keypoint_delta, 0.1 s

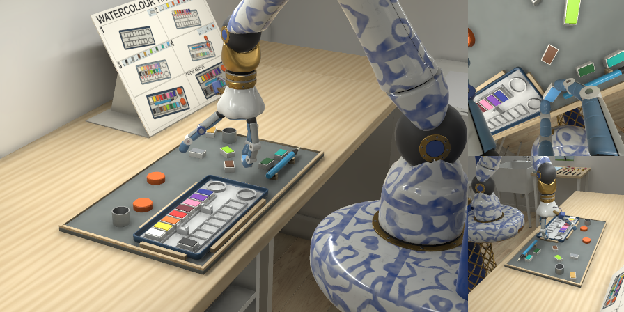R 13 653 1400, 0 100 0, 100 0 2, 91, tips 0 -112 126, 22 12 147, -22 12 147. Base. Camera 716, 0 42 91, 100 0 0

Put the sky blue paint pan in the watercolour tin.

R495496468519500474481500525t500500500i493500498m507499498 B500500500
